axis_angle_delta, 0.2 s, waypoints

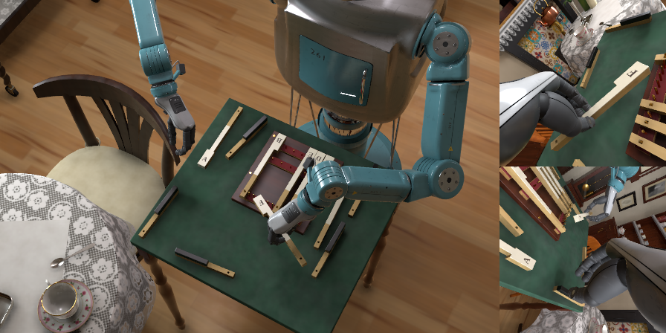R 480 -262 923, 40 -2 -91, 31 94 12, 22, tips 15 28 125, 21 65 126, 4 65 125. L 551 80 887, 0 0 -100, -85 53 1, 7, tips 15 -35 124, 21 -58 125, 4 -57 124. Base. Camera 1136 395 2406, -40 -27 -87, -50 87 -4

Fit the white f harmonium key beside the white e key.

right position: 0.0 0.0 0.0; gripper: 2.2; thumb: 0.1 0.1 -0.1; index: 0.0 0.0 -0.1; middle: 0.0 0.0 0.0
left position: -5.4 -3.4 -0.1; rotation: -0.04 0.04 -1.00 23.5; gripper: 0.0; thumb: 0.1 -1.5 -0.5; index: -0.1 0.7 -0.2; middle: 0.0 0.6 -0.3
base: 0.0 0.0 0.0
